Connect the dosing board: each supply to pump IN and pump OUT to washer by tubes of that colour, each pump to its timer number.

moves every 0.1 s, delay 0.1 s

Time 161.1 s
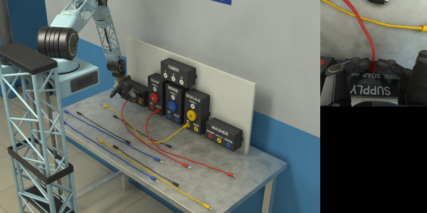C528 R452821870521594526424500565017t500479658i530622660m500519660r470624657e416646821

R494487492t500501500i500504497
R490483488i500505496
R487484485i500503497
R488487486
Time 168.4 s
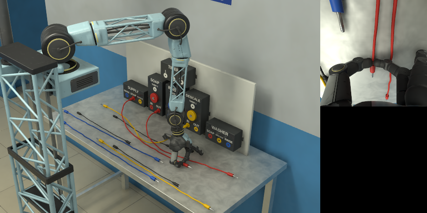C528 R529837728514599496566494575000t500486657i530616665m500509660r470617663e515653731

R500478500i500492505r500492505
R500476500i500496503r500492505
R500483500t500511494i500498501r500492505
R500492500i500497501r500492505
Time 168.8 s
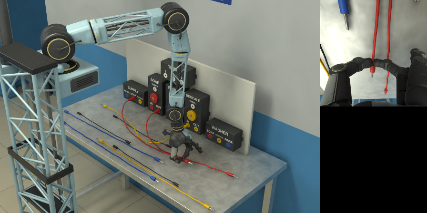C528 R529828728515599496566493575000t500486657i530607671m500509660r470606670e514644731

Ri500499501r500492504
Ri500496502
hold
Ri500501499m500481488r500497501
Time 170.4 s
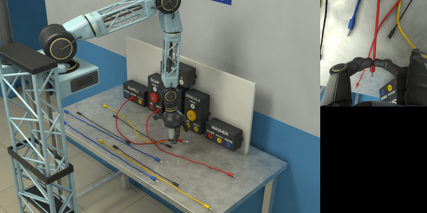C528 R520814751514599500525496597000t500487658i530611668m500509661r470605671e504630750

R466497557497484500500t500504498i500507495r500508495
R464500554498481500500i500507494r500507496
R463502552498478500500i500505496r500505497
R462504551498477499500
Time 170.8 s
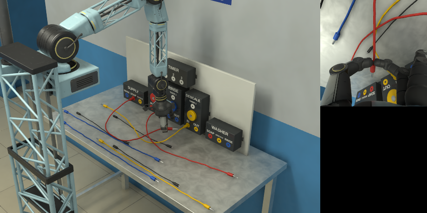C528 R504812777514599500499500600001t500486659i530618663m500510661r470616664e483629781

R461505551498477499500i500499500r500502498
R460506551498476500500i500500499r500503497
R460505551498476500500i500500499r500502498
R461505551498477499500i500500501r500499500
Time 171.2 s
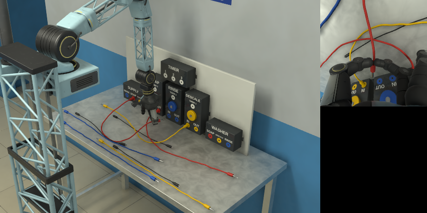C528 R489814796514599501468503595001t500486659i530618662m500510661r470618663e467631795

R461505551498477499500
R465505549498479500500
R472505544498481500500
R486505536499487500500i500501499r500501500
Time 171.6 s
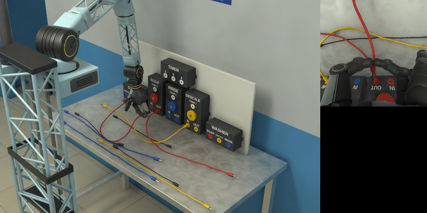C528 R471817820514599503436507577001t500486659i530618663m500510661r470617663e442635811

R502505527500494500500
R511503517
R508502506501500500500i500499500
hold
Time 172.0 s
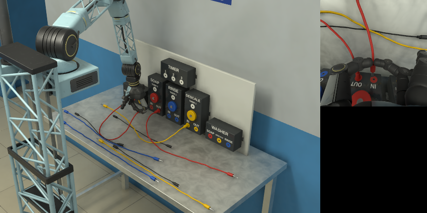C528 R471818830514599503430508571001t500486659i530619662m500510661r470618663e440637812

R499500499
hold
hold
hold
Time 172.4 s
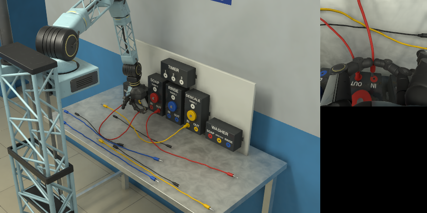C528 R471819830514599504430507571001t500486659i530617662m500510661r470618663e441638812

hold
R503500509498502502500
R507501517496503504500e504507500
R509504516e503510501
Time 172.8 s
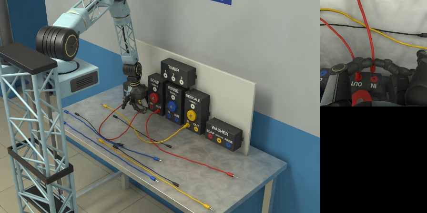C528 R472819833513599502431507572001t500486659i530618662m500510661r470618663e442639812

R508506509499501501500
R507506506
R506505505
R505504504
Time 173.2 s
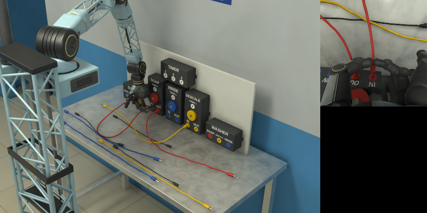C528 R475821836511599500432508573001t500486659i530618662m500510661r470618663e442642813

R503501502
R502499501501499499500
R501498501502499498500
R501499501503498498500
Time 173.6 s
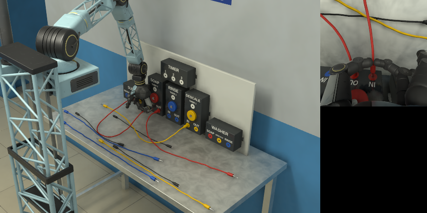C528 R477822838511599500431508572001t500486659i530618662m500510661r470618663e443643813

R501499501503498497500
hold
hold
hold
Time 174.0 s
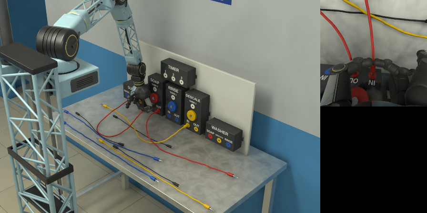C528 R477821838515599504430507571001t500486659i530618662m500510661r470618663e442643813

hold
R502498502503497497500
R505497504507495493500
R507497507509494491500
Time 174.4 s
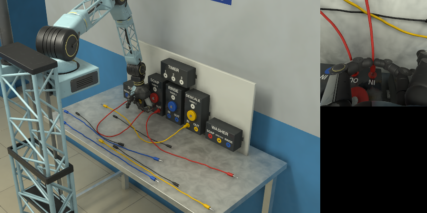C528 R477821838516599506429507570001t500486659i530618662m500510661r470618663e441642813

R509497510510493491500
R509498509507494493500
R511497511505496496500t500505497i500499501m500491495r500499501
R513497515
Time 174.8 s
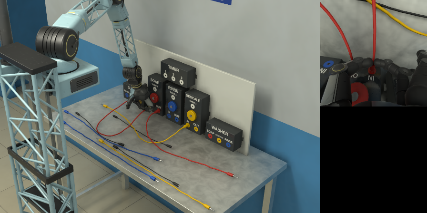C528 R479821839526595519424508565001t500486659i530618662m500510661r470618663e438643815

R515497517t500506497i500498502m500490494r500498501
R515496518
R511497513501499499500t500507496i500498502m500488493r500499501
Ri500498502m500487493r500498501
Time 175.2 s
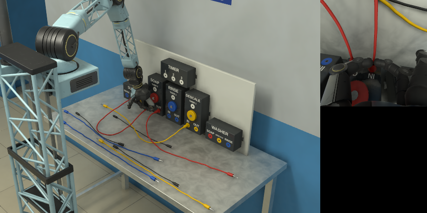C528 R481821841526595520424508564001t500486658i530616664m500511661r470615664e438644814

hold
Rt500508496m500486492r500498501
Rm500485491r500499501
Rt500508495i500501499
R505496506t500504497i500503497m500490494r500502499
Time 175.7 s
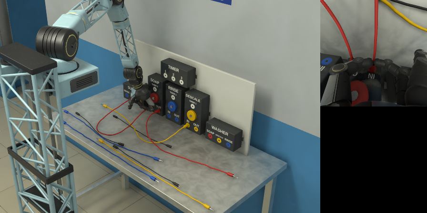C528 R481821841526594520424508565001t500486658i530614666m500511661r470613666e438644815

R501497503t500497499i500507494m500501497r500508494
R501498502t500492500i500509492m500508498r500511491
R501499500t500492500i500508494m500510499
Rt500492501
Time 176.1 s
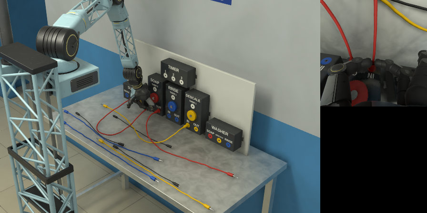C528 R480821842527594521424508564008t500483657i530622659m500514659r470622660e438643815

R500501499m500504501
R497495496t500498500
R493488493
R489483489t500501500
